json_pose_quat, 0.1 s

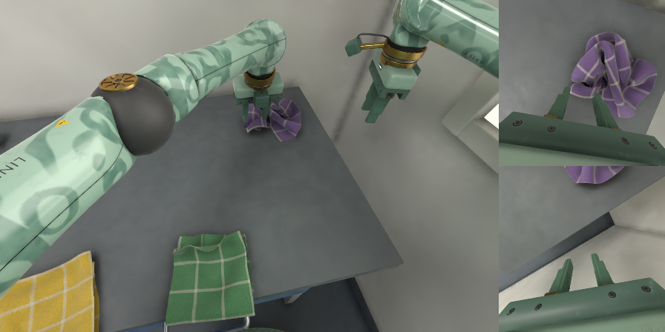R 580 -281 989, 0 1 -100, 99 -12 0, 36. L 647 -17 922, 18 4 -98, 21 -98 -1, 43. Base. Head 0 52. Camera 159 -1 1324, 61 0 -79, 0 -100 0
{"right": {"position": [0.580, -0.281, 0.989], "rotation": [0.001, -0.750, -0.662, -0.003], "gripper": 0.036}, "left": {"position": [0.647, -0.017, 0.922], "rotation": [0.012, -0.990, -0.104, -0.090], "gripper": 0.043}, "base": [0.000, 0.000, 0.000], "head": [-0.002, 0.908]}

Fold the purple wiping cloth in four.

{"left": {"position": [0.648, -0.018, 0.907], "rotation": [0.012, -0.990, -0.104, -0.092], "gripper": 0.041}, "head": [-0.001, 0.908]}
